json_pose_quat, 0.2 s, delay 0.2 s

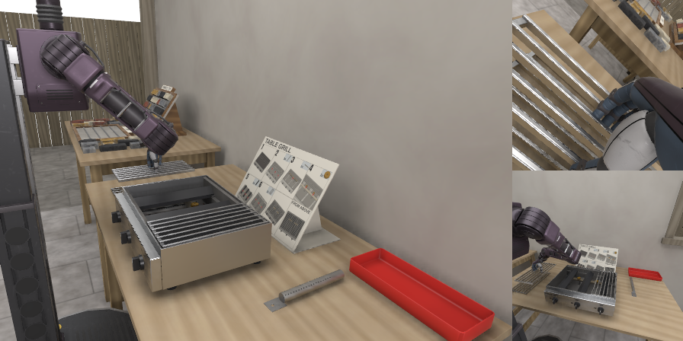R 350 126 98, -1 0 -100, -4 100 0, 47, tips 13 10 105, 18 69 105, 3 69 105, -10 68 102, -23 65 92. Base. Camera 3 -1243 537, 49 81 -31, 86 -51 3
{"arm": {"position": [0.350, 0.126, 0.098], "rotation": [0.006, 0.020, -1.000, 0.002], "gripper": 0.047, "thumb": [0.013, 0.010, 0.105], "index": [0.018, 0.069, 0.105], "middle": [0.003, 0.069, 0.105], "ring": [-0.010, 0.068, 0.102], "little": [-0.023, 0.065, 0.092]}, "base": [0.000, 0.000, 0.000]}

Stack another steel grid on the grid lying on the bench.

{"arm": {"position": [0.350, 0.190, 0.052], "rotation": [0.002, 0.020, -1.000, 0.000], "gripper": 0.032, "thumb": [0.015, 0.050, 0.091], "index": [0.017, 0.046, 0.100], "middle": [0.003, 0.056, 0.103], "ring": [-0.010, 0.062, 0.101]}}
